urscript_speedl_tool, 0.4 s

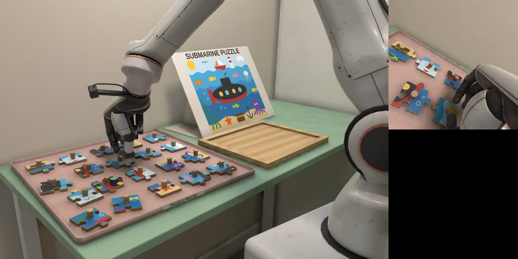R -196 350 887, 0 100 -1, -51 1 86, 10, tips 24 45 154, 25 90 156, 9 62 105, -14 57 94, -31 55 85. Base. Camera 374, 0 30 95, 100 1 0

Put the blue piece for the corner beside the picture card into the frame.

speedl(in_tool([0.001, 0.001, 0.018, 0.00, 0.00, 0.00]), a=5)
rq_move(237)
set_thumb([0.000, 0.000, 0.000])
set_index([0.000, 0.000, 0.000])
set_middle([0.000, 0.000, 0.000])
set_ring([0.000, 0.000, 0.000])
set_little([0.000, 0.000, 0.000])
set_base([0.000, 0.000, 0.000])
